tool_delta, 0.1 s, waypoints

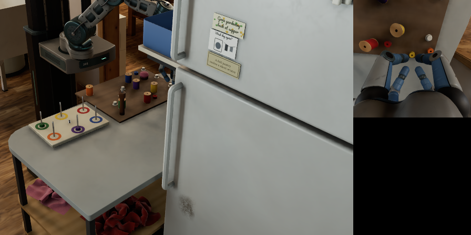R 47 897 1728, 0 100 0, 99 0 12, 30, tips 0 -24 158, 24 0 158, 0 25 157, -24 0 158. Camera 988, 4 54 84, 100 -7 0

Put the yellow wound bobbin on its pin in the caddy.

R501502514499500500501t500500500i500500500m500500500r500500500
